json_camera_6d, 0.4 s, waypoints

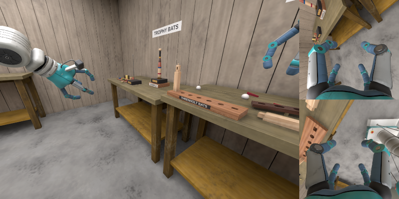R 315 -66 225, -9 88 46, -86 16 -48, 81, tips 0 -48 123, 46 0 123, 0 46 123, -46 0 123. L -268 -49 441, 28 34 90, 79 46 -42, 77, tips 0 45 123, 45 0 123, 0 -45 123, -45 0 123. Base. Head 13 20. Camera 232, 0 -94 -34
{"right": {"position": [0.315, -0.066, 0.225], "rotation": [0.493, 0.446, -0.747, -0.865, 0.159, -0.476], "gripper": 0.081, "thumb": [0.000, -0.048, 0.123], "index": [0.046, 0.000, 0.123], "middle": [0.000, 0.046, 0.123], "ring": [-0.046, 0.000, 0.123]}, "left": {"position": [-0.268, -0.049, 0.441], "rotation": [0.551, -0.823, 0.138, 0.786, 0.456, -0.418], "gripper": 0.077, "thumb": [0.000, 0.045, 0.123], "index": [0.045, 0.000, 0.123], "middle": [0.000, -0.045, 0.123], "ring": [-0.045, 0.000, 0.123]}, "base": [0.000, 0.000, 0.000], "head": [0.235, 0.350]}

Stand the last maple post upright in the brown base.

{"right": {"position": [0.412, -0.031, 0.276], "rotation": [0.771, 0.415, -0.484, -0.624, 0.339, -0.704], "gripper": 0.076, "thumb": [0.000, -0.046, 0.123], "index": [0.045, 0.000, 0.123], "middle": [0.000, 0.045, 0.123], "ring": [-0.045, 0.000, 0.123]}, "left": {"position": [-0.268, -0.049, 0.441], "rotation": [0.551, -0.823, 0.139, 0.786, 0.456, -0.417], "gripper": 0.077, "thumb": [0.000, 0.045, 0.123], "index": [0.045, 0.000, 0.123], "middle": [0.000, -0.045, 0.123], "ring": [-0.045, 0.000, 0.123]}, "base": [0.000, 0.000, 0.000], "head": [0.235, 0.350]}
